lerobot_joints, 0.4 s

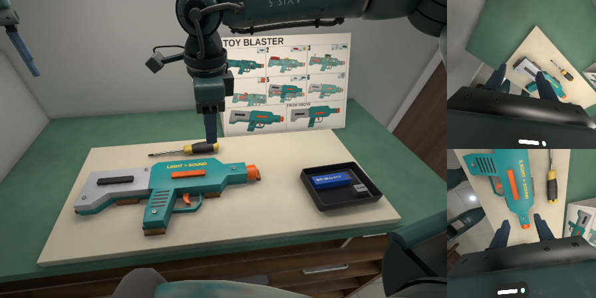R joints 120 30 -111 99 -66 82 163, 449 -115 190, 0 -1 -100, 98 -18 0, 50. L joints 118 24 -104 54 112 -103 46, 571 209 301, 0 0 -100, 27 -96 0, 62. Torso joints 346. Base. Head -19 43. Camera 108 -27 460, 69 -24 -68, -33 -95 0
{"right_j1.pos": 119.7, "right_j2.pos": 30.3, "right_j3.pos": -110.8, "right_j4.pos": 99.1, "right_j5.pos": -65.7, "right_j6.pos": 82.2, "right_j7.pos": 163.0, "right_grip.pos": 46, "left_j1.pos": 117.8, "left_j2.pos": 24.0, "left_j3.pos": -103.6, "left_j4.pos": 54.4, "left_j5.pos": 111.5, "left_j6.pos": -103.1, "left_j7.pos": 45.5, "left_grip.pos": 56, "t1.pos": 346.5, "forward.pos": 0.0, "left.pos": 0.0, "turn_left.pos": 0.0, "pan.pos": -19.0, "tilt.pos": 43.1}

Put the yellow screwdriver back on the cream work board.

{"done": true}
